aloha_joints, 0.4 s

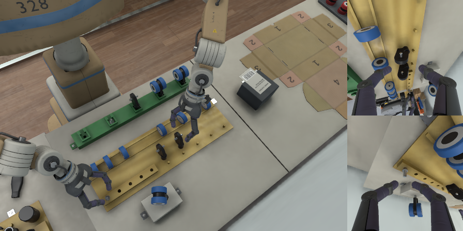R joints 58 28 -85 74 -33 -22 -10, 527 -149 69, 47 33 -82, -58 82 0, 29, tips 0 -23 146, 0 23 146. L joints 77 30 -106 75 -40 1 -46, 490 173 94, 22 -37 -90, 97 3 22, 61, tips 0 39 146, 0 -38 146. Torso joints 598. Base. Camera 746 -135 942, -33 34 -88, 58 81 9
[1.345, 0.517, -1.854, 1.313, -0.704, 0.009, -0.803, 0.48, 0.000, 0.039, 0.146, 0.000, -0.038, 0.146, 1.016, 0.492, -1.483, 1.287, -0.573, -0.387, -0.181, 0.23, 0.000, -0.023, 0.146, 0.000, 0.023, 0.146, 0.598, 0.000, 0.000, 0.000]

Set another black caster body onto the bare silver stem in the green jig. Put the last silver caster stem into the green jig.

[1.295, 0.473, -1.871, 1.219, -0.656, 0.026, -0.851, 0.40, 0.000, 0.034, 0.146, 0.000, -0.033, 0.146, 1.003, 0.474, -1.491, 1.239, -0.546, -0.365, -0.206, 0.17, 0.000, -0.019, 0.146, 0.000, 0.019, 0.146, 0.598, 0.000, 0.000, 0.000]
